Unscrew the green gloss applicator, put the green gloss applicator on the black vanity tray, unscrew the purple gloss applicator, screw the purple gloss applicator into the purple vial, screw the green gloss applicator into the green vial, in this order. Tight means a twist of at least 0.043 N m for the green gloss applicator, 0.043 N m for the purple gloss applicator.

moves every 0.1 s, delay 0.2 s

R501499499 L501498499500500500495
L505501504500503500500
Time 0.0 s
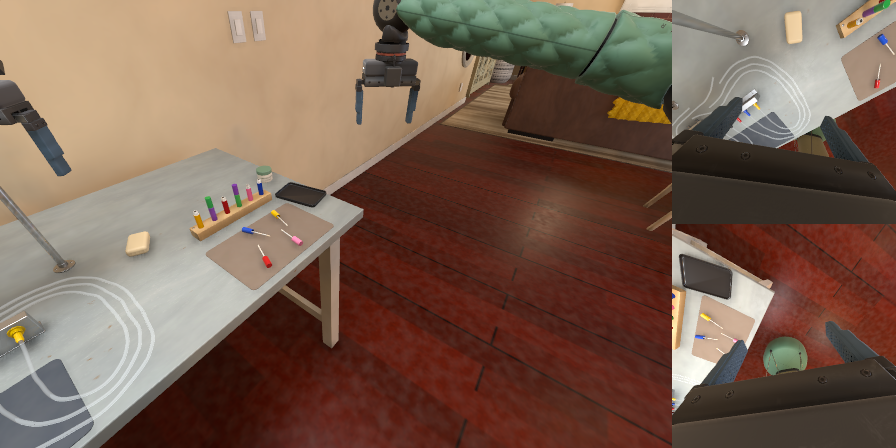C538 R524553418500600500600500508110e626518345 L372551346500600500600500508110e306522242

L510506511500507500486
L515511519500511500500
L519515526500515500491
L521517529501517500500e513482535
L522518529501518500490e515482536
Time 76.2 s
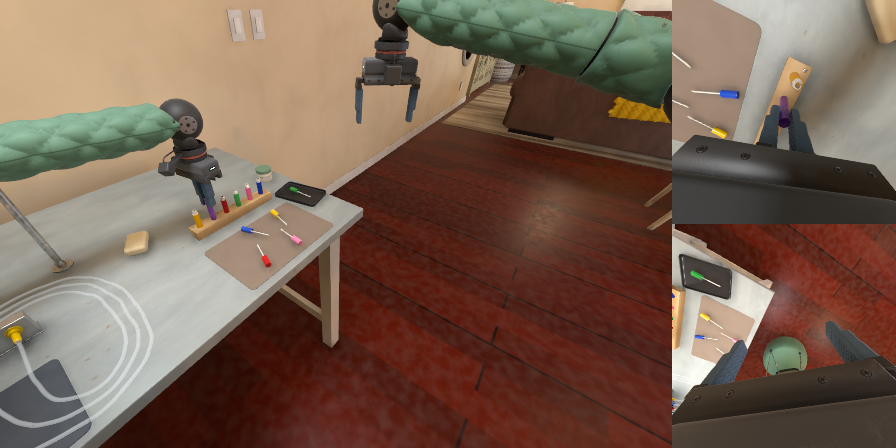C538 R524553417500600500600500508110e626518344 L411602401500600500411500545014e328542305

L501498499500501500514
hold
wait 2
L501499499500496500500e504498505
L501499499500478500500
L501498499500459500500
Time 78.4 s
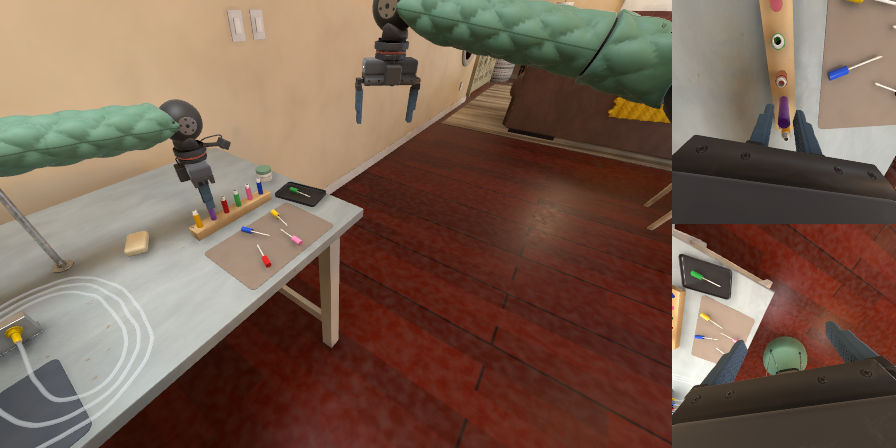C538 R524553417500600500600500508110e626518344 L411602401501600501566500425028e329538304

L500499499500449500500
L501498499500449500500
L501496499500453500500e505500507
L501487499500472500500e505495506
L502477500499489500500e506492506
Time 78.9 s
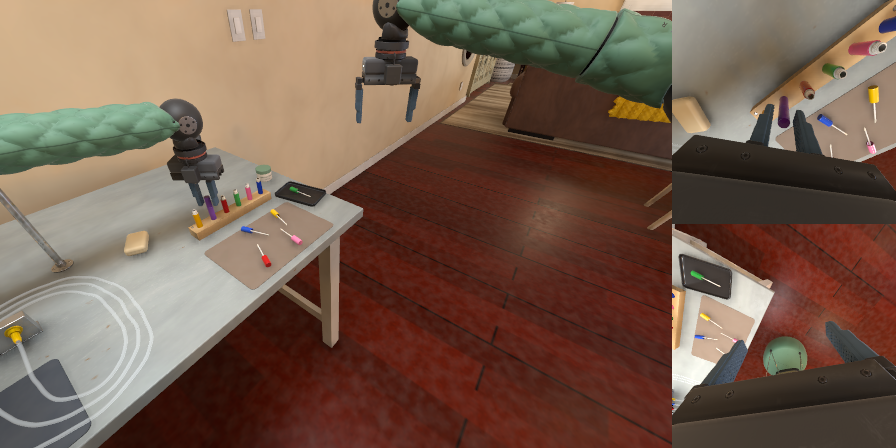C538 R524553417500600500600500508110e626518344 L411602401500600501599500511028e329537304

L509476505497495499500
L518481513494494498500
L527489521491491497500
L532496526489489496500
R501499499 L533497527488489495500e540503540
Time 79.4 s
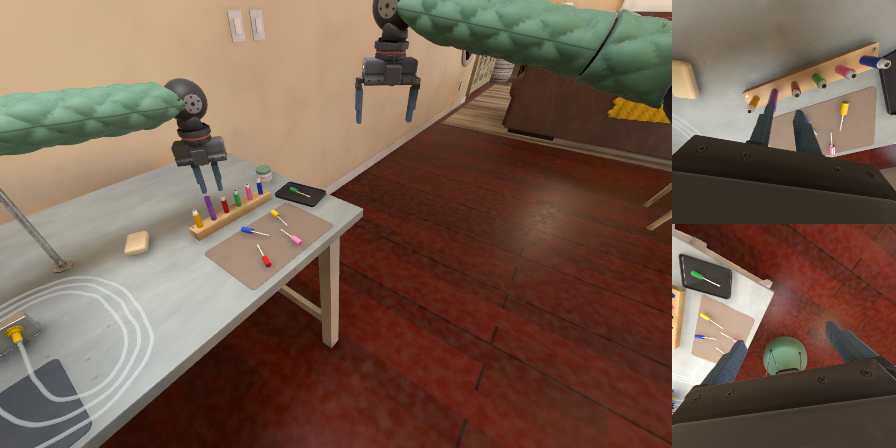C538 R524553418500600500600500508110e626518345 L416593406502600494594500535028e333533309

L533496526489489494500
L533495526490488494500
L533497526490487493500
R500498499 L533499526490488492500
L533504527490488492500e543519531
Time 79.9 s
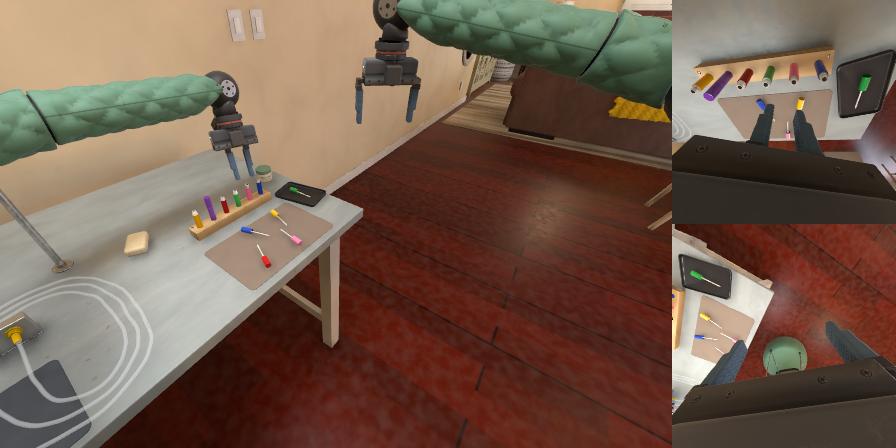C538 R524553417500600500600500508110e626518344 L434592421517595474583500555028e352534328

L534511527491488492500e545521531
L533518526491488491500e544527528
L531524525492488491500
L528528523493489492500
L524528519495491493500
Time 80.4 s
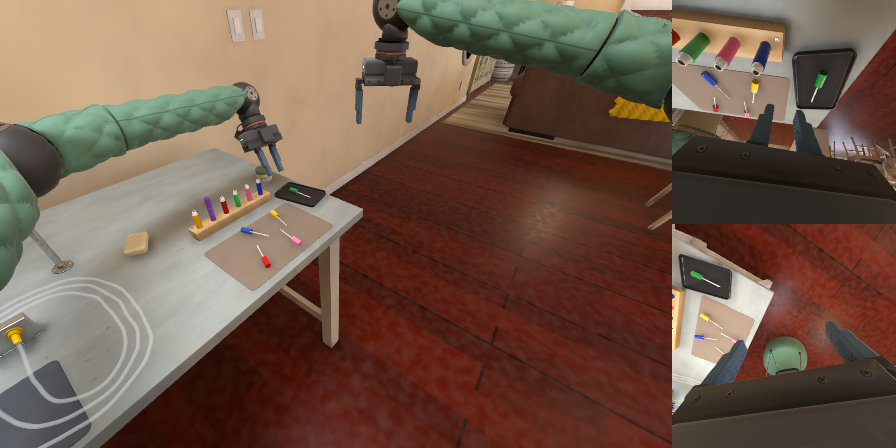C538 R524553417500600500600500508110e626518344 L452598436539584463569501573028e371543341

L518525514497493494500
L509518506499496496500
L502513501500498499500
L500506499
hold
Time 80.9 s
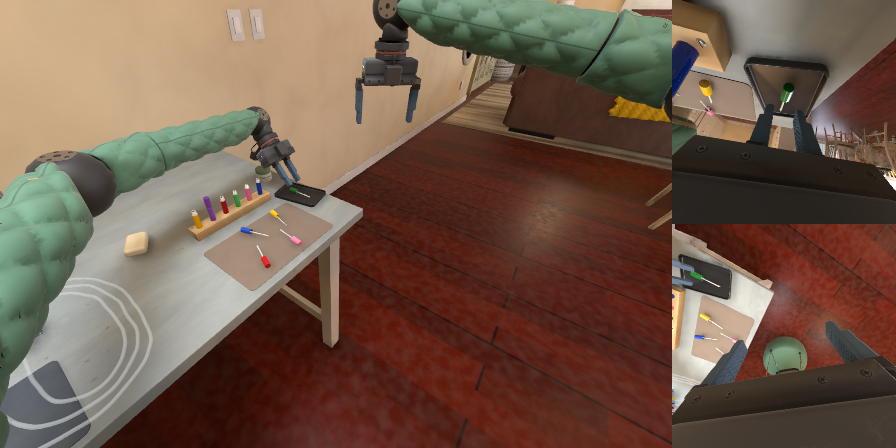C538 R524553417500600500600500508110e626518343 L462612444552577462559500581028e383557347

hold
hold
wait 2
L497498498
L496499498
hold
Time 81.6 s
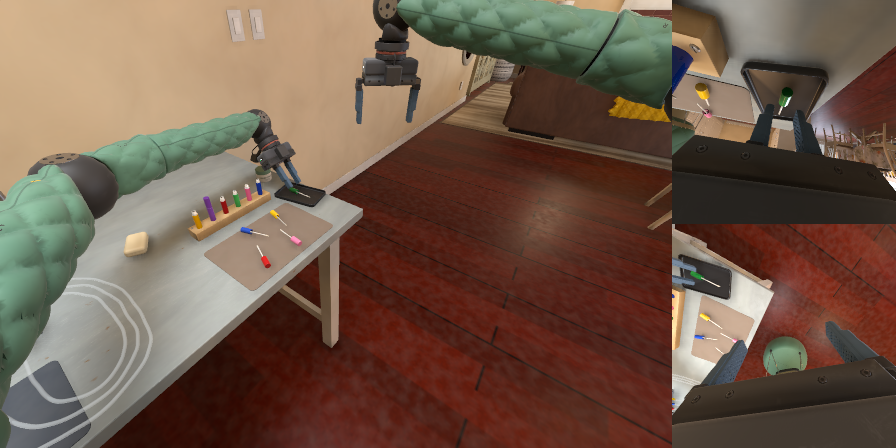C538 R524553417500600500600500508110e626518344 L462613444552577463558500581028e383558348

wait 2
L499499498
L499501498
L499503499e514506506
L499504499e514506506
L499504499e514508506
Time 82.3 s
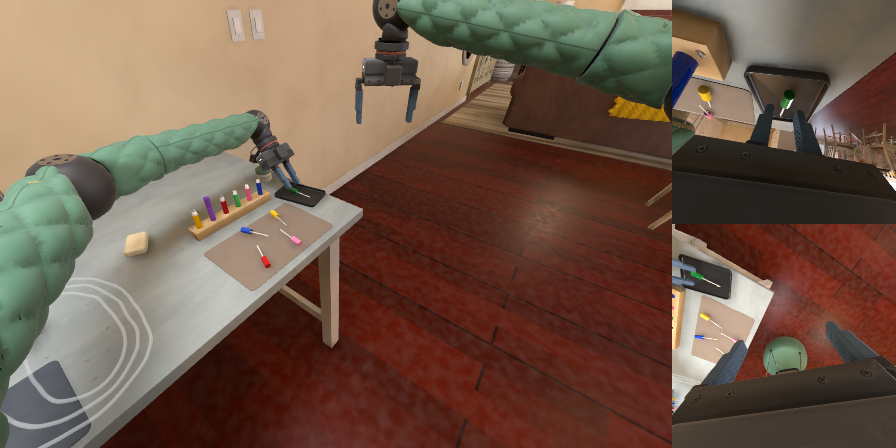C538 R524553417500600500600500508110e626518344 L461614444552577463558500581028e383559347

L499504499e513508504
L499503498
L499502498
L500502499
hold
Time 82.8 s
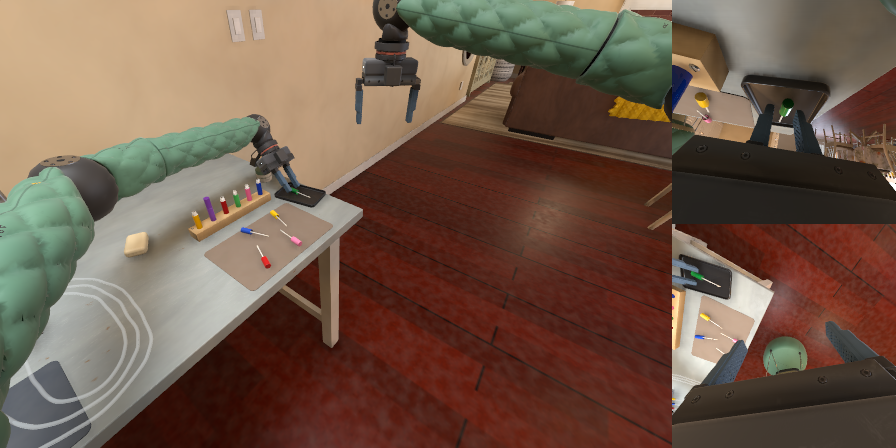C538 R524553417500600500600500508110e626518344 L461617444552577463558500581028e383559347

L500500499
L499500498
L499500498
L499500499
L500500499
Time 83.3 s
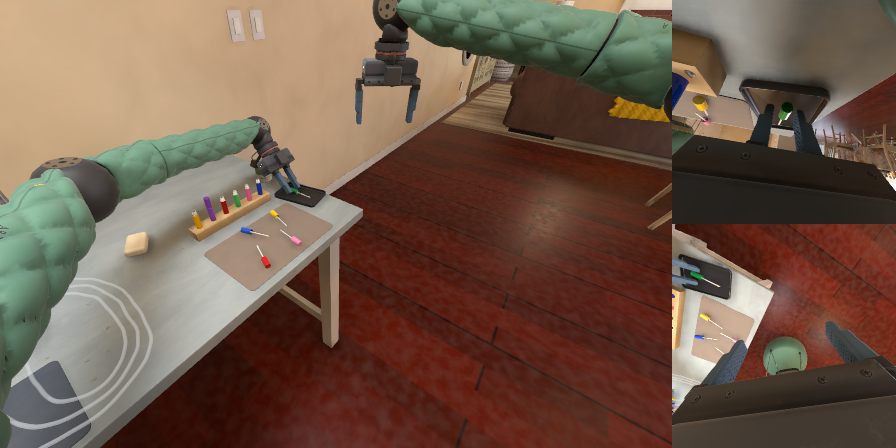C538 R524553417500600500600500508110e626518344 L461618444552577463558500581028e383560347

L500500499
L500500499
L499500498
L499498498
hold
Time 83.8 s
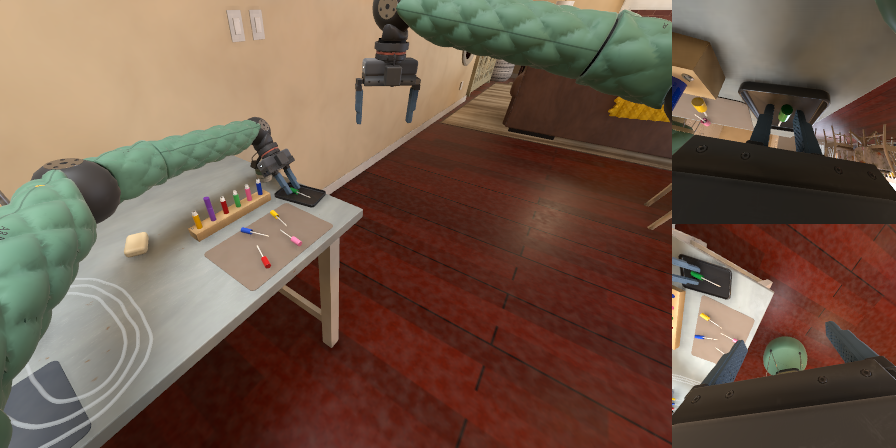C538 R524553417500600500600500508110e626518344 L461619444552577463558500581028e383560347

hold
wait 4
L500497499500500500479
hold
hold
hold
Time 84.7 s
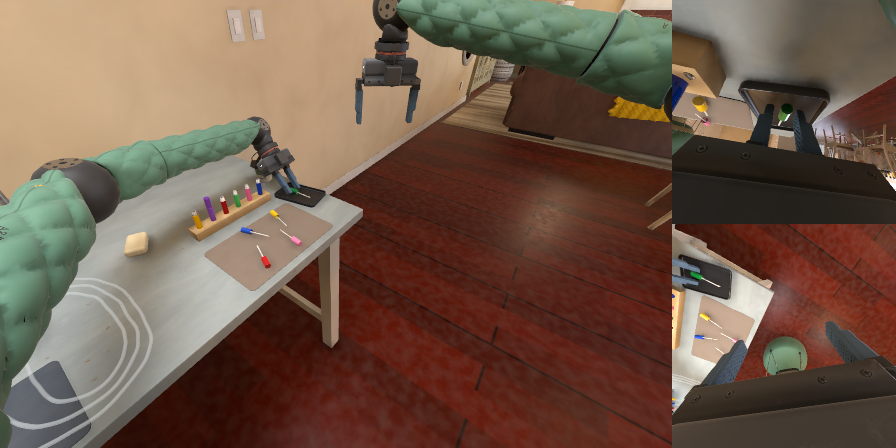C538 R524553417500600500600500508110e626518344 L461618444552577463558500581023e383560347

hold
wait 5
L500487498
L499477498501500501500
L493475495504501505500
L488480491507501510500
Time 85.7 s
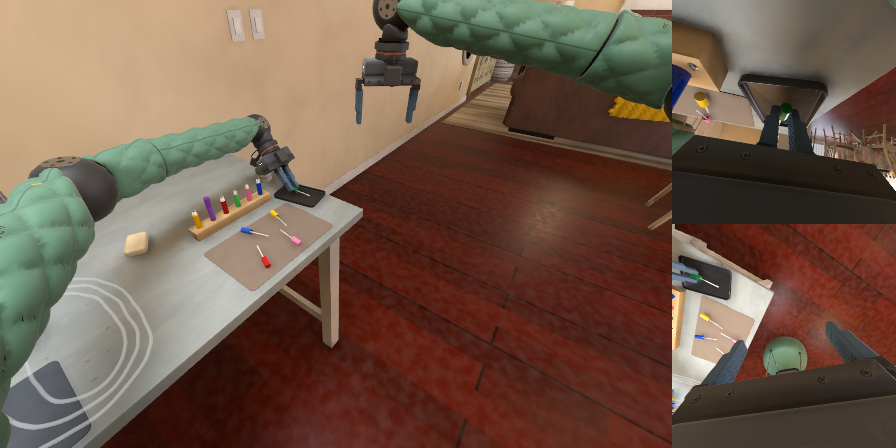C538 R524553417500600500600500508110e626518343 L461615444552577463558500581014e383559347

L485483489510501513500
L485484488511501514500e488474493
L484485489511500514500
L484484489511501515500
L484485488510501515500
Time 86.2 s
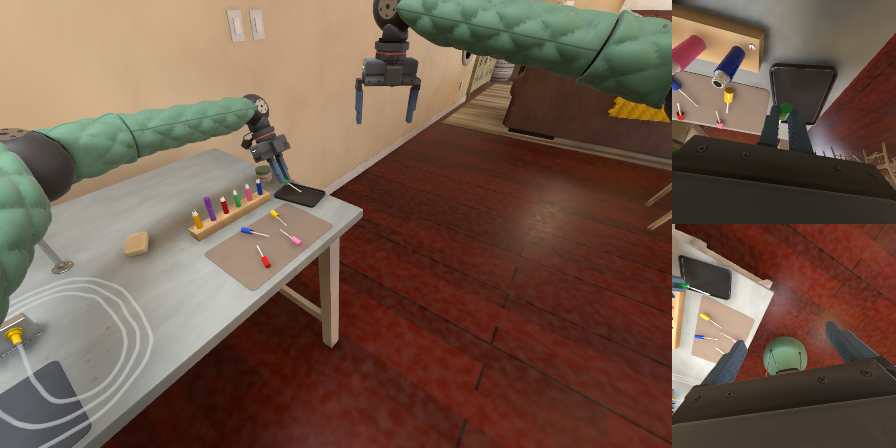C538 R524553417500600500600500508110e626518344 L455606439533591476560500580014e374546343

L484485488511501514500
L485485489511501514500
L485485488511501515500e498475494
L485485488511501515500
L485485488511501514500
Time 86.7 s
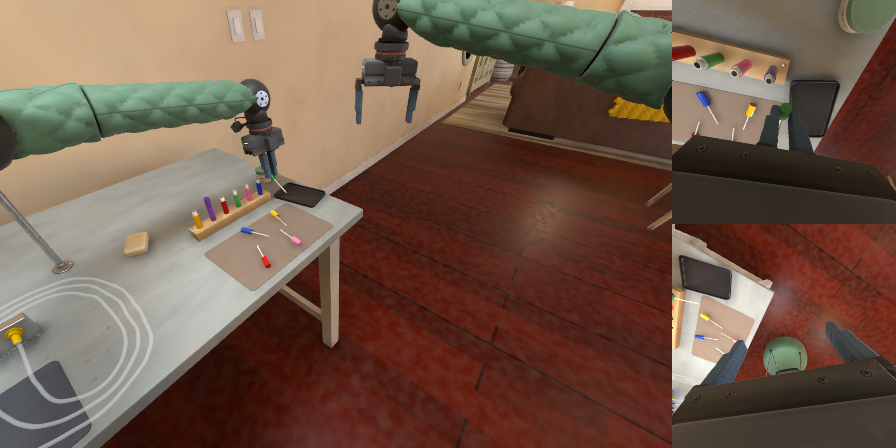C538 R524553417500600500600500508110e626518344 L446599434506600496561500579014e365531336

L484485488511500514500
L484485489511500514500
L485485489511501514500
L485485488511501515500
L485485488511501515500e503482495
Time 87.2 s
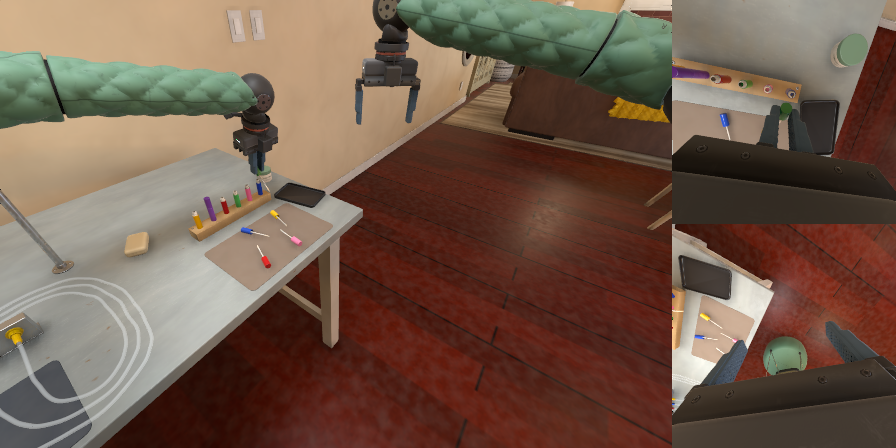C538 R524553417500600500600500508110e626518344 L438591428479596517562500579014e361517330

L485485488511501514500e504483496
L485485488511500514500
L484486488511500514500
L485487489511501514500
L486487489511501513500
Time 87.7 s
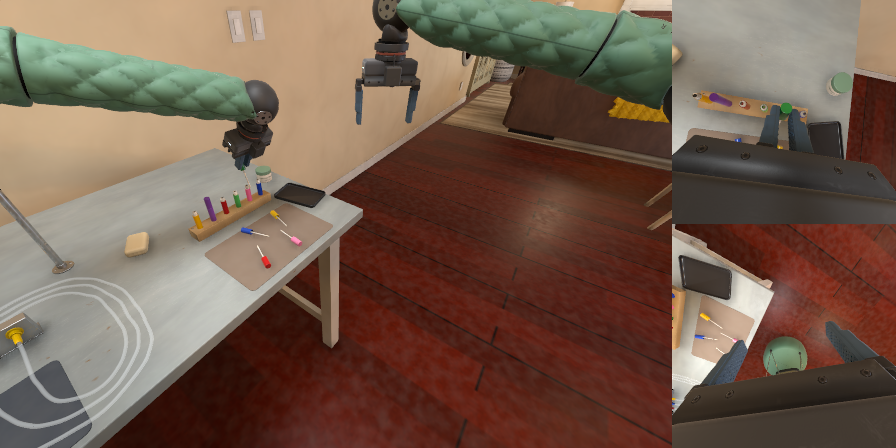C538 R524553417500600500600500508110e626518344 L430584422455582536563500578014e359506324

L488492490509500511500
L491498493507500508500e506497503
L495505496503500505500
L498510498501500502500
L499507499
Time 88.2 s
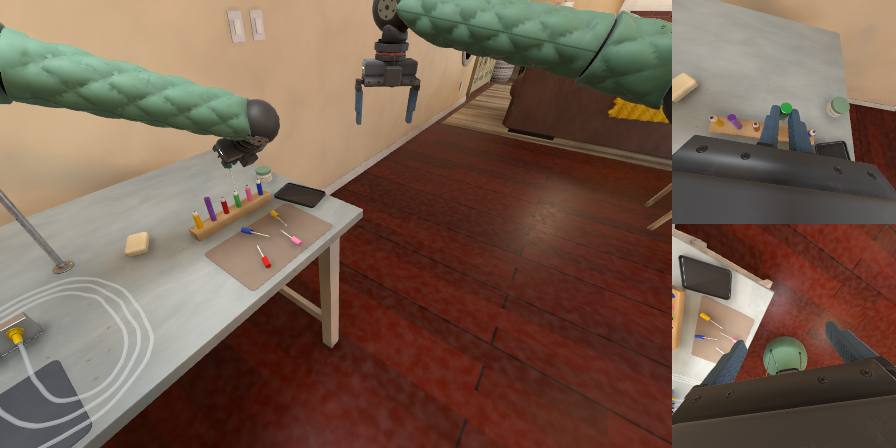C538 R524553417500600500600500508110e626518344 L423581418441564549564500577014e359500321

hold
hold
hold
L500499499
L500501499
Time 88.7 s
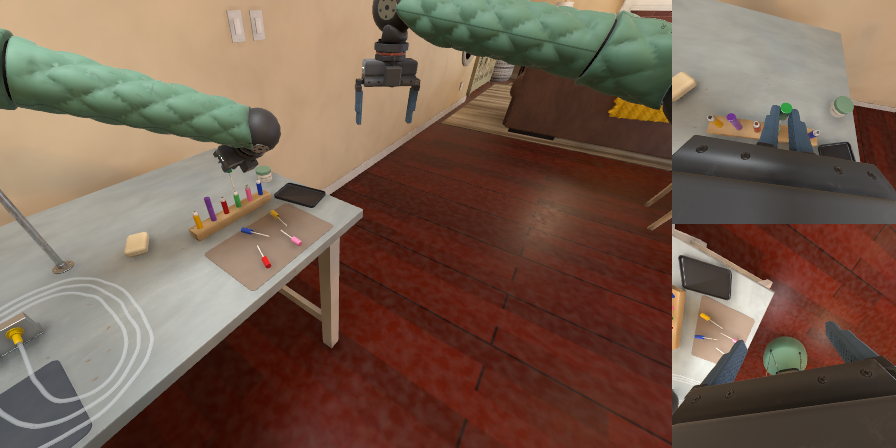C538 R524553417500600500600500508110e626518344 L423584417440563549564500577014e360501322

L501503499
L500505499
L500506499
L500508499
L500511499
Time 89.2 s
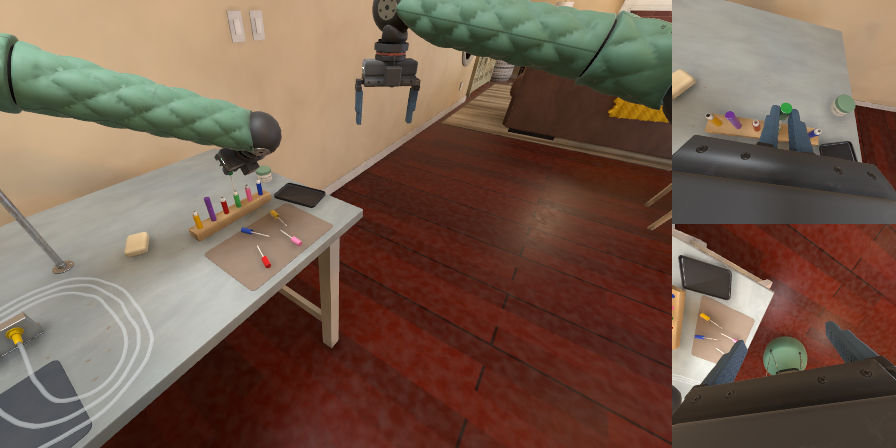C538 R524554417500600500600500508110e626518344 L423586417440563549564500577014e360502323

L499514499
L499516499
L500516499
L500515499
L500511499
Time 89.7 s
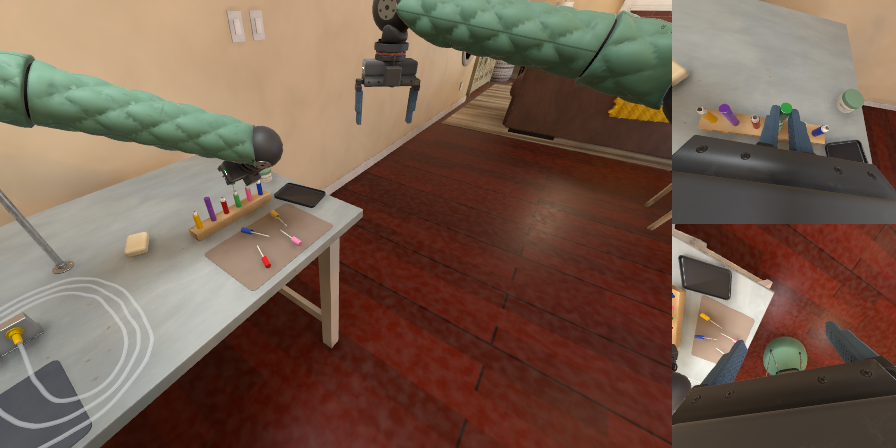C538 R524553417500600500600500508110e626518344 L423594417440563549564500577014e360506325

L500507499
L500504499
L500502499
L499500499
L499500498
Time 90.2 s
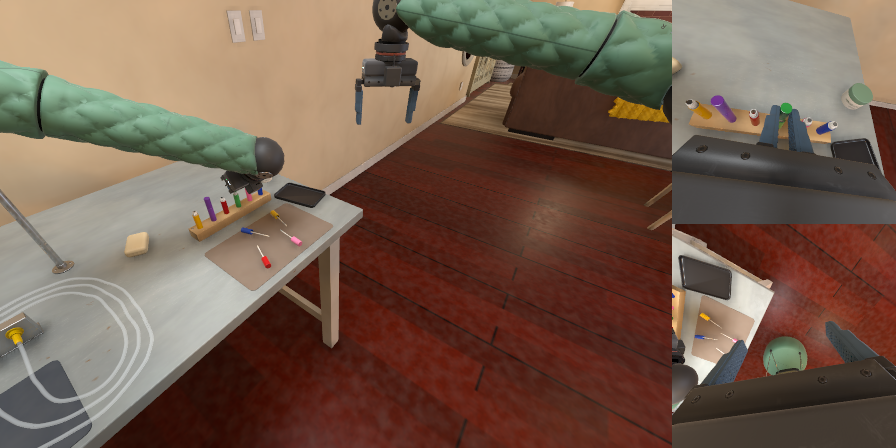C538 R524553417500600500600500508110e626518344 L423599418440563549564500577014e360510327

hold
L500500498
L501499499
hold
L500499500
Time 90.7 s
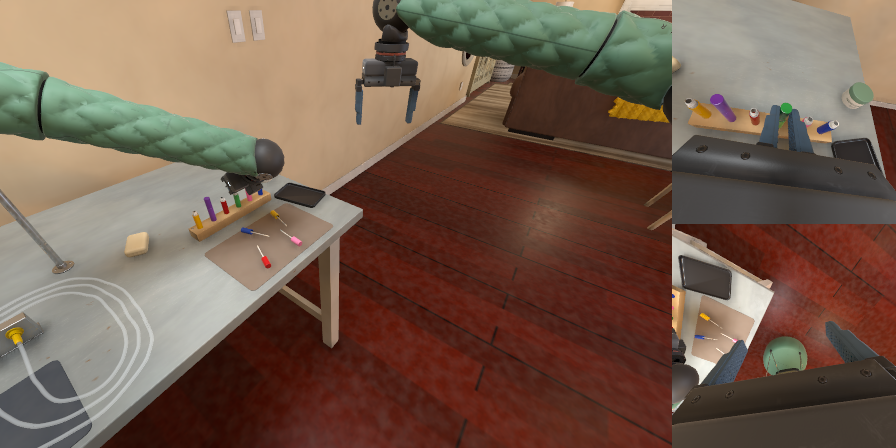C538 R524554417500600500600500508110e626518344 L423600417440563550564500577014e360510327

hold
hold
L500500499
L500501499
L500501499
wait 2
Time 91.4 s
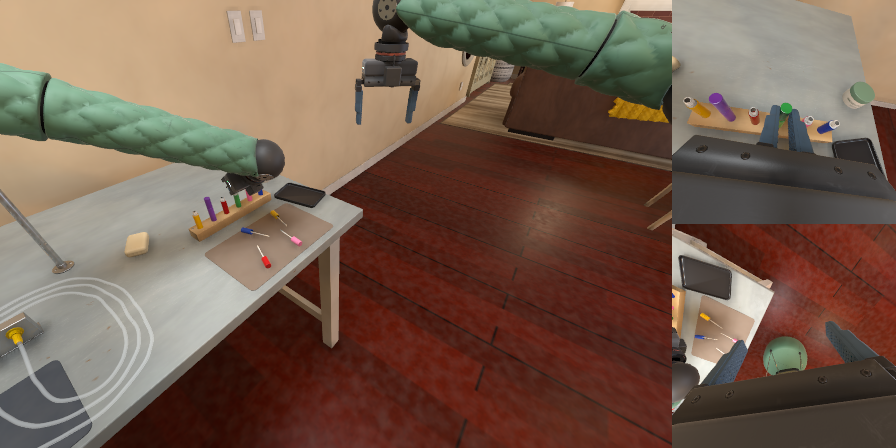C538 R524553417500600500600500508110e626518344 L423600418440563549564500577014e360511327

L500498499500500500510
hold
hold
hold
hold
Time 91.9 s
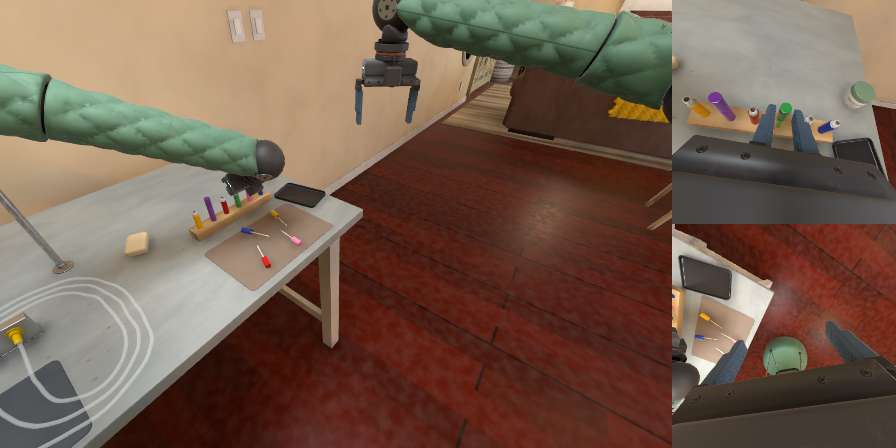C538 R524553417500600500600500508110e626518344 L423601418440564549564500577024e360511327

L499499499498500497500
L499499499495500493500
L499500499492500490500
L500500499490500488500
L499499499489500487500
L499499499489500487500e490510496
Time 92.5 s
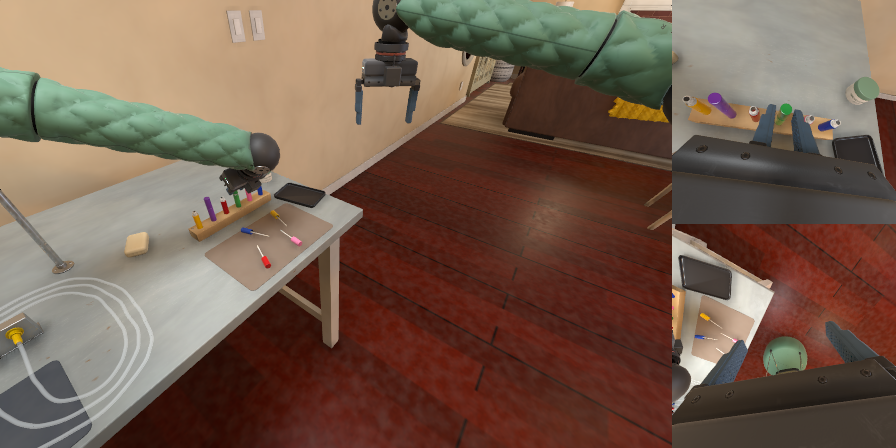C538 R524553417500600500600500508110e626518344 L423601418446572544564500577024e357513325

L500500499489501487500
L500500499489500487500
L500500499489500487500
L500499499490500487500
L499500499490500487500
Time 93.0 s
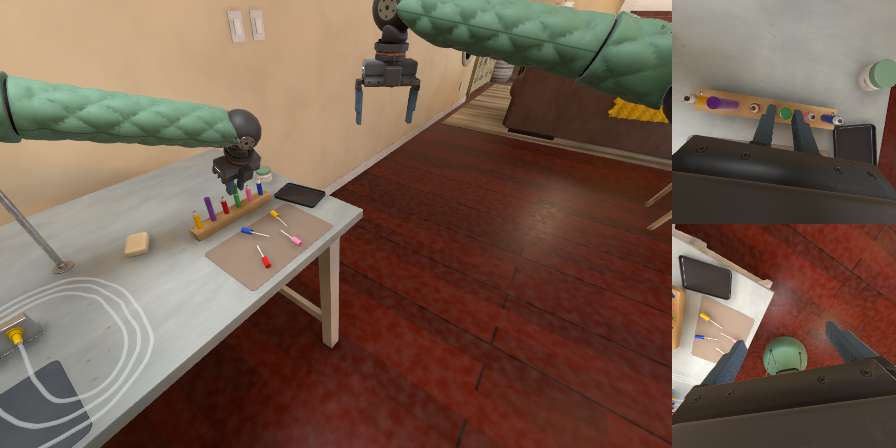C538 R524554417500600500600500508110e626518344 L423602418467591527564501577024e350517321

L500500499490500487500
L500499499490500488500e500513504
L500499499491500490500
L500499499493500492500
L500499499495500494500
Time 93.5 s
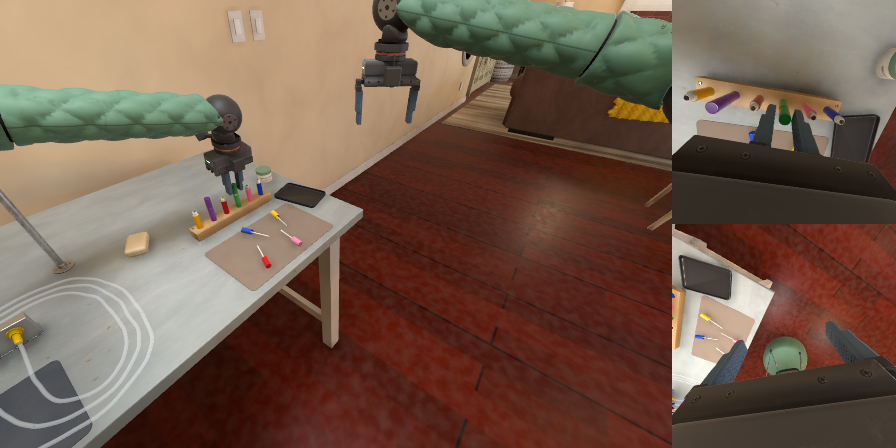C538 R524554417500600500600500508110e626518344 L423602417490599508564500577024e345524319

hold
L500499499499500499500
hold
hold
L501498499
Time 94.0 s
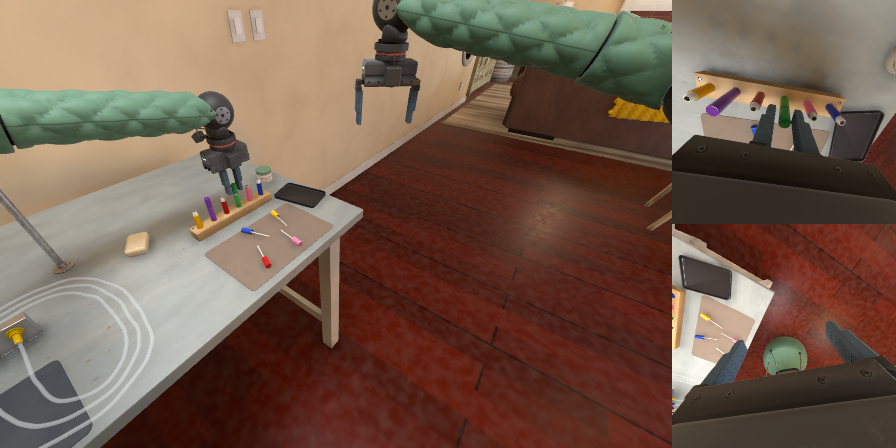C538 R524554417500600500600500508110e626518344 L423602417500600500564500577024e344527319

hold
L501498499
L502498499
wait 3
L500499499500500500485
hold
hold
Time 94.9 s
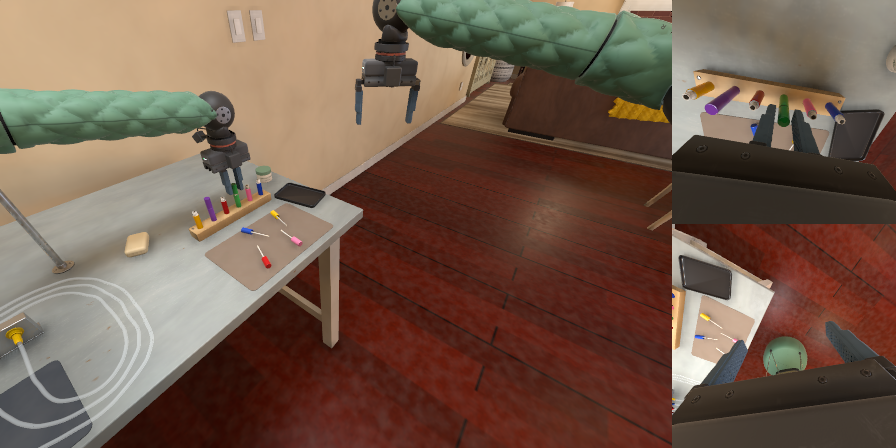C538 R524554417500600500600500508110e626518344 L424602417500600500564500577024e345527320

hold
hold
hold
L500498499500512500500
L500498499500534500504e505506506
L500498499500548500500
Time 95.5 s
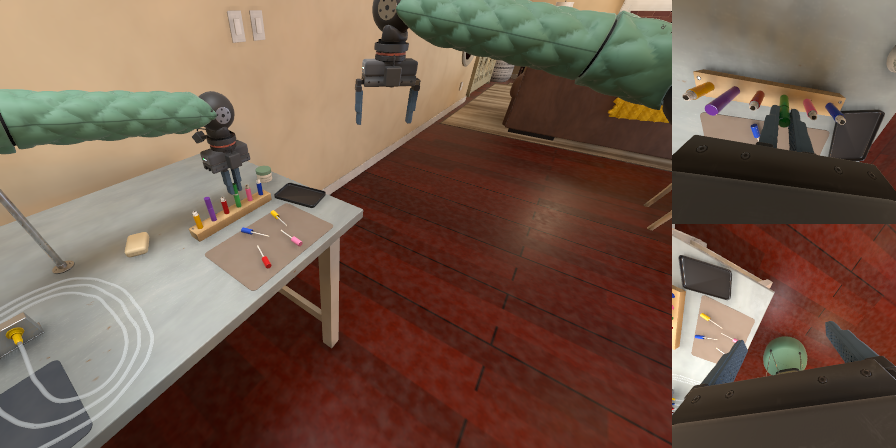C538 R524554417500600500600500508110e626518344 L423602417500600500564500577014e345527320

L501499500501553500500
L501499500501553500500e504509506
L501499500500553500500
L501499500500552500500
L501499500501552500500e503510505
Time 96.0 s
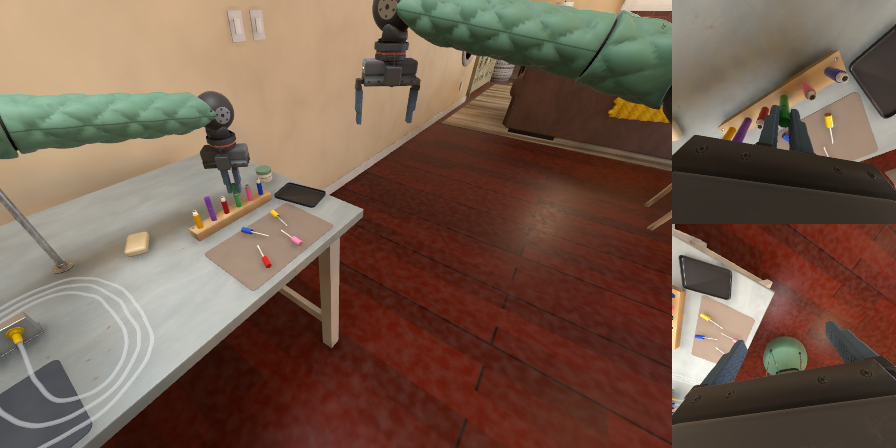C538 R524553417500600500600500508110e626518344 L423602417500600500600500502014e344529320

L501499500501552500500
L501499500500553500500e504507505
L501499499500554499500
L501499499501554500500e504510506
L501499499500553500500
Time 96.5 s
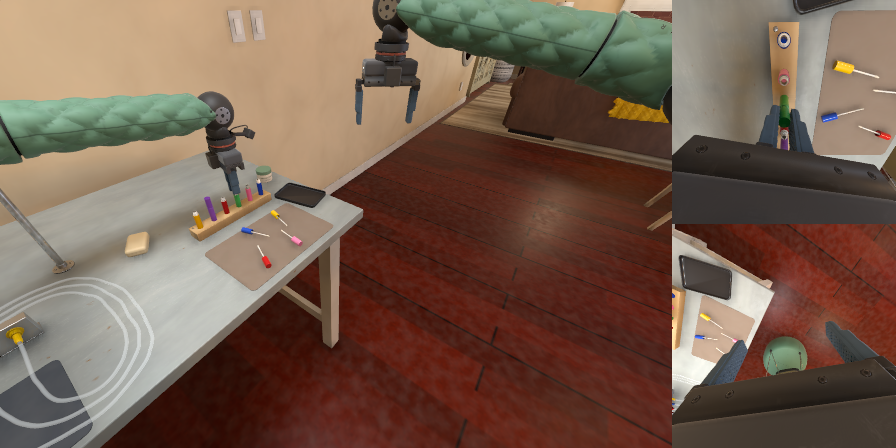C538 R524553417500600500600500508110e626518344 L423602418500600500556500417014e343532320

L502499499500553499500e505507506
L502499499500554499500
L502499499500553500500
L501499498500552500500e505507506
L501499498500554499500
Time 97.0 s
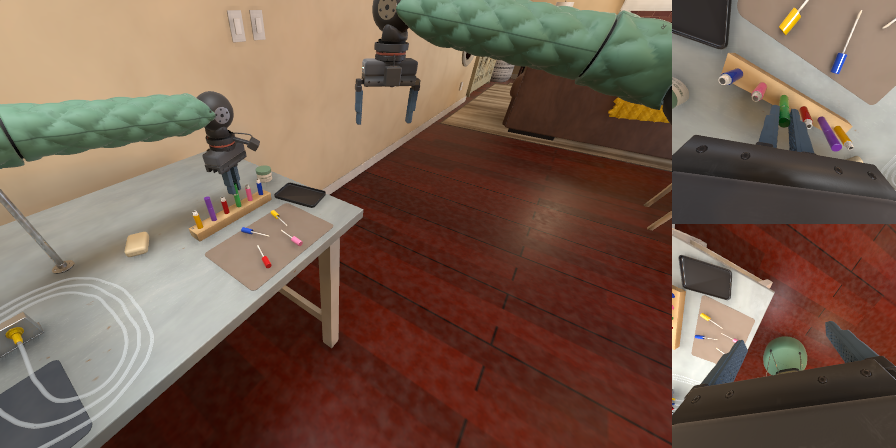C538 R524553417500600500600500508110e626518344 L423602418500600500457500410014e343535320

L501499498500553500500e505508506
L501499498500554500500
L501499498500553500500e505508506
L501499498500552500500
L501499498499541500510e505505505
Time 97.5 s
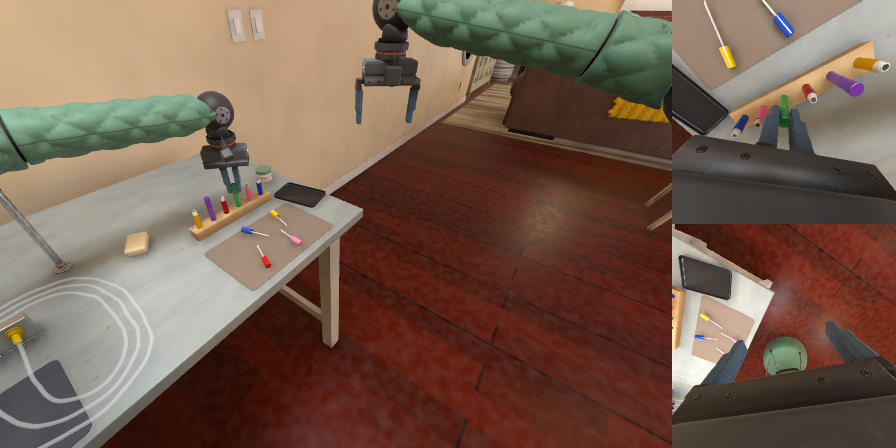C538 R524553417500600500600500508110e626518344 L423602418500600500401500489014e342538320

L501499498499520500508
hold
hold
L500499499500488500500
L500499499500466500500
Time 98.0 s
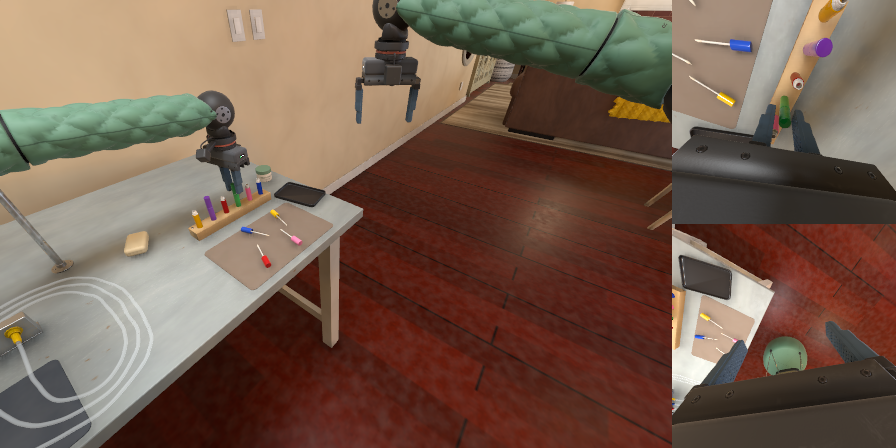C538 R524553417500600500600500508110e626518344 L424602417500600499410500544022e343538320

L500498499501451500500e505500505
L500498499501448500500
L500497499500449500500e505501505
L500499499500447500500e506500506
L501498500500447500500
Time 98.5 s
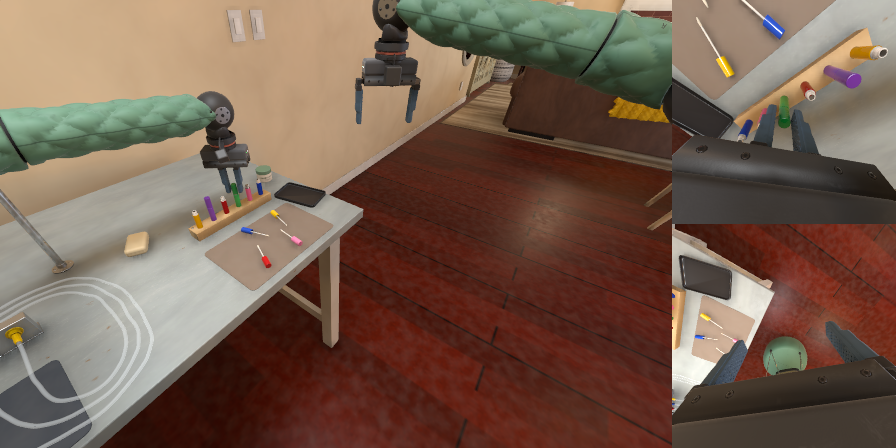C538 R524553417500600500600500508110e626518344 L423602417500600500402500482022e342537320

L501499499500447500500e506498505
L500499499500447500500
L500497499500447500500e506498505
L500498499500447500500
L501498499500447500500e506500506
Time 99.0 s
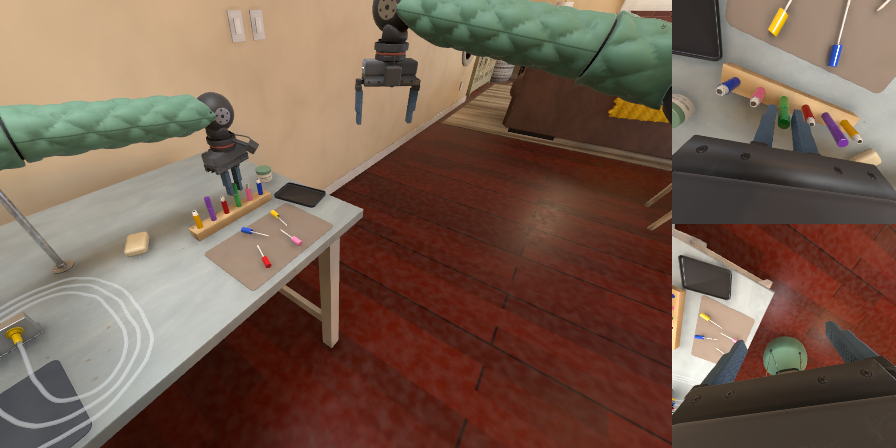C538 R524553417500600500600500508110e626518344 L423603418500600500462500407022e343535320

L500499499500448500500
L500498499500447500500e506497505
L500498499500448500500
L501497499500447500500e507498506
L500499499500447500500
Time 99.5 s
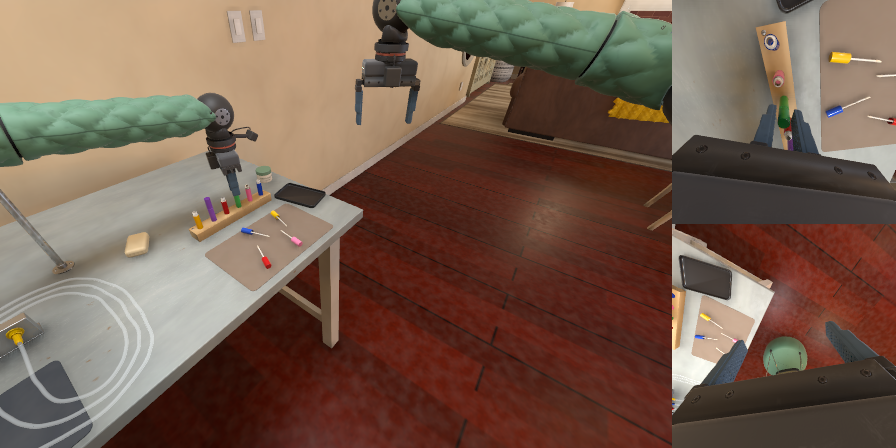C538 R524554417500600500600500508110e626518344 L423603418500600500559500419022e343533319

L500498499500447500500e507498506
L500499499500447500500
L501498499500448500500e507498506
L501498499500447500500
L500498499500448500500e507497506
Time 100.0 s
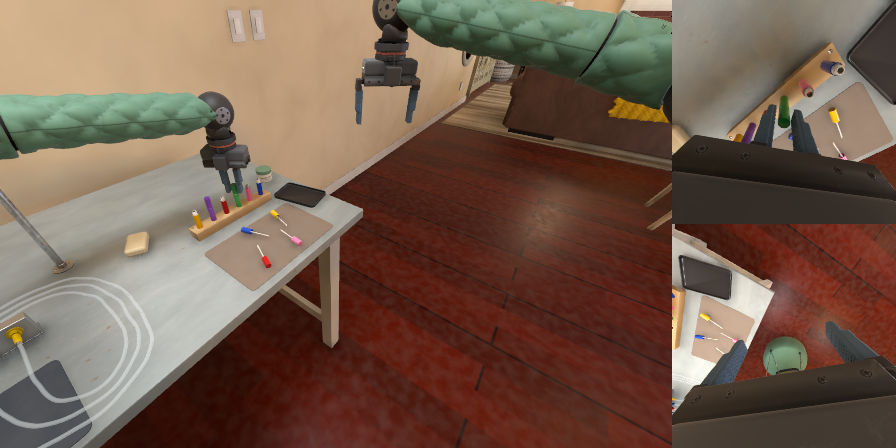C538 R524553417500600500600500508110e626518344 L423603418500600500600500507022e344530320

L500499499500449500500
L501498499501448500500e507498506
L501498498500448500500
L500498499500447500500e508496506
L500499499500446500500
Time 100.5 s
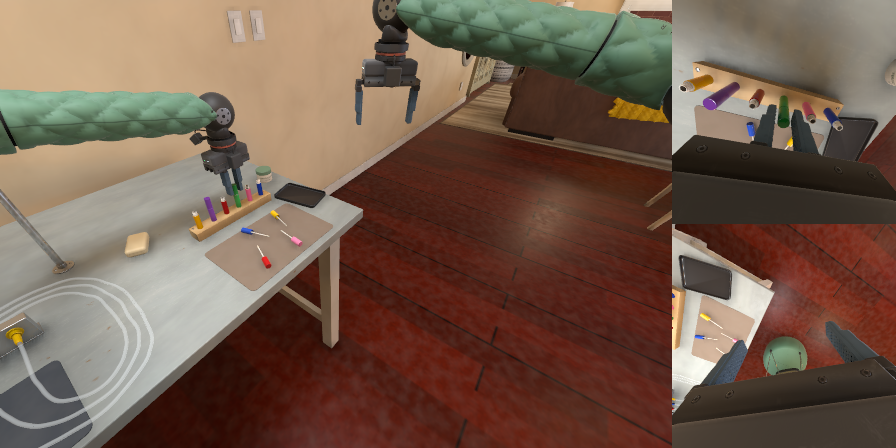C538 R524554417500600500600500508110e626518344 L423603418500600500547500588022e345526320

L500498499500448500500e507496505
L500498499500459500500
L501497499500481500500
hold
hold
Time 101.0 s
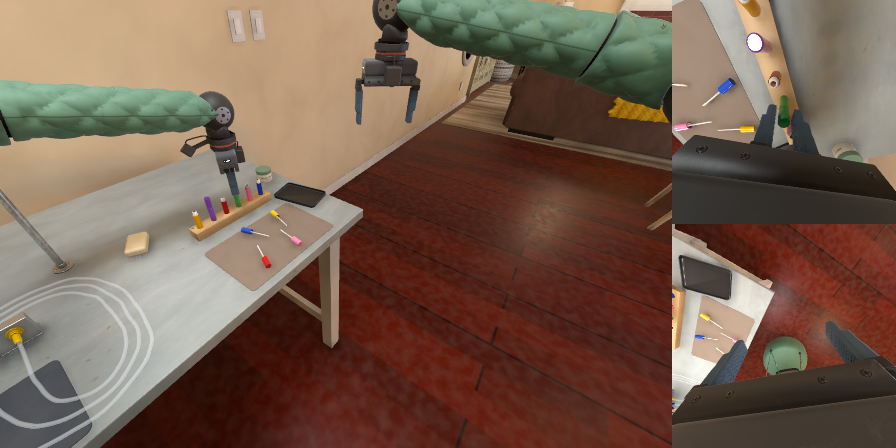C538 R524553417500600500600500508110e626518344 L423602418500600499456501590022e346522320

hold
hold
L500499499500500500486
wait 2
L500498499
hold
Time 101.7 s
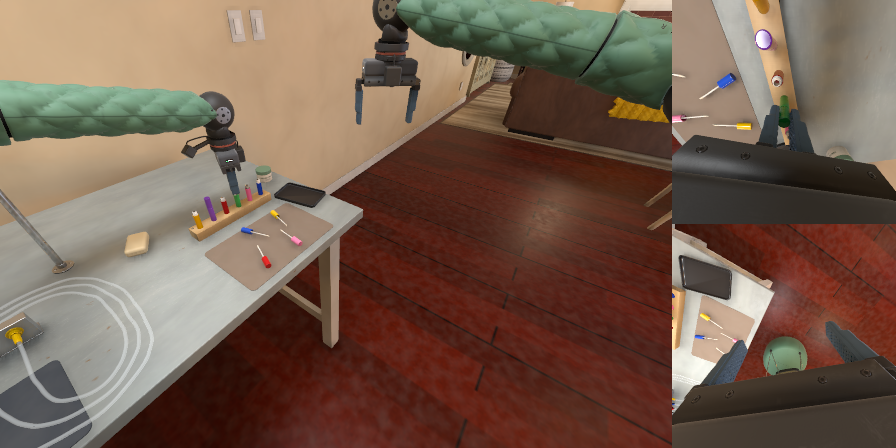C538 R524553417500600500600500508110e626518344 L423603418500600499453501588014e346522320

hold
L500498499501512500504
L500498499501534500500
L500498499500548500500e504511507
L500498499500551500500
L500498499500553500500e504509506
L500498499500553500500
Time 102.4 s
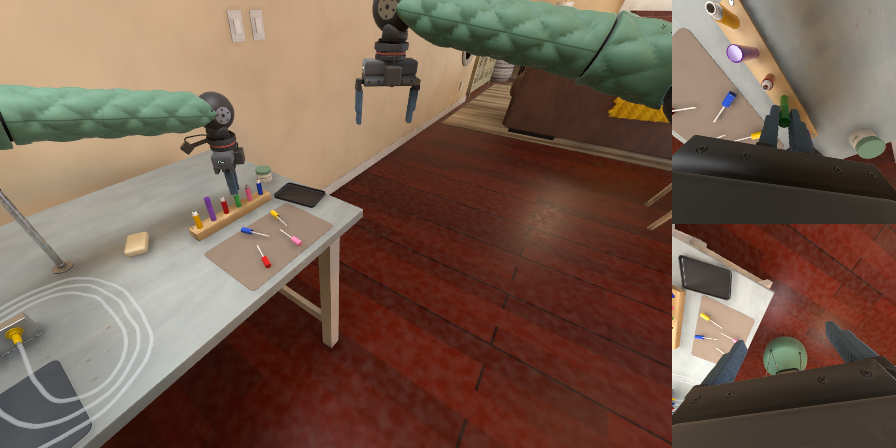C538 R524553417500600500600500508110e626518344 L423603417500600499495501600014e345524319

L500498499500552500500e503509505
L500498499500553500500
L500498499500552500500e504509506
L500498499500552500500
L500498499501552500500e503509505
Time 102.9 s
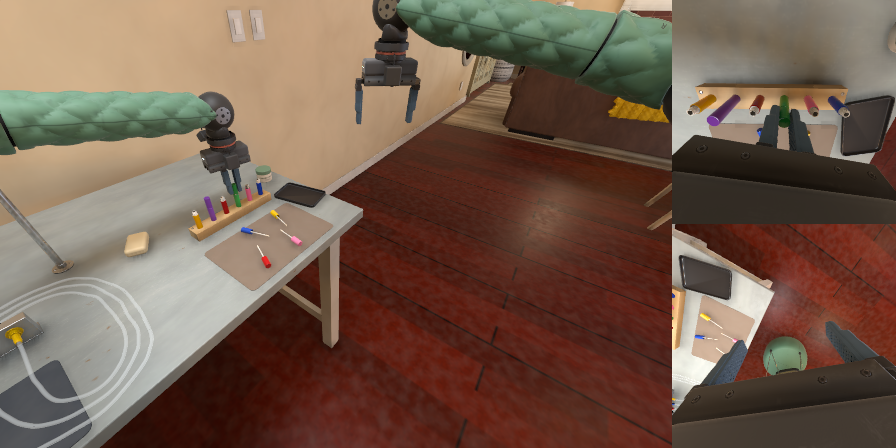C538 R524553417500600500600500508110e626518344 L423603417500600500582500557014e344528319

L500498500500553500500
L500498500500553500500
L500498499500553500500e504509506
L500498499500552500500
L501498499500552500500e504507505
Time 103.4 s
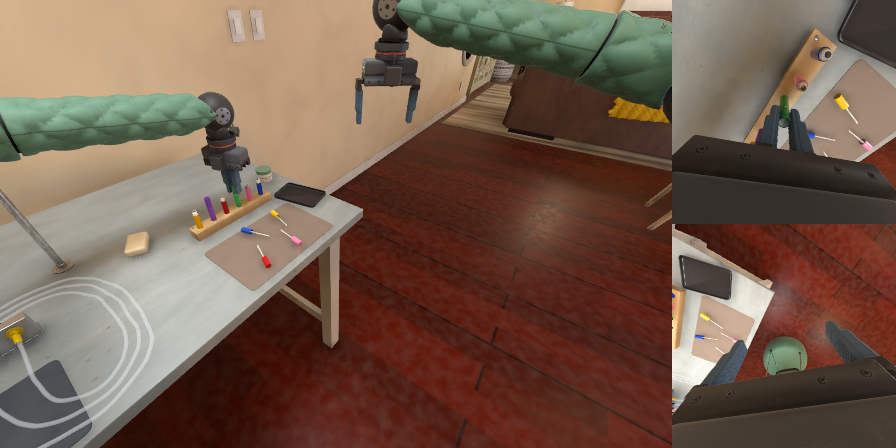C538 R524553417500600500600500508110e626518344 L423603417500600500592500461014e343532320

L501498499500553500500
L501498499500552500500e504508505
L501498499500552499500
L501498499500552500500e504508505
L501498499500553500500
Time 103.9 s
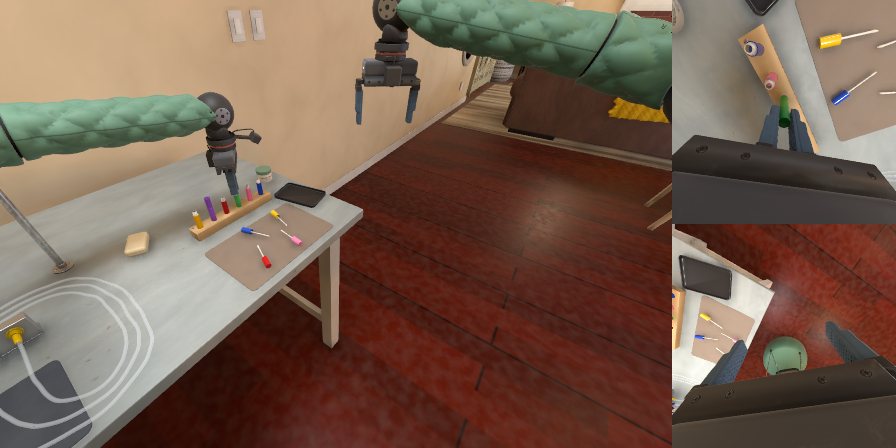C538 R524553417500600500600500508110e626518344 L423603417500600500515500401014e343534319

L501498499500553500500e505507506
L501498499500553500500
L501498498500552500500e505508506
L501498498500553499500
L501498498500552500500e505508506
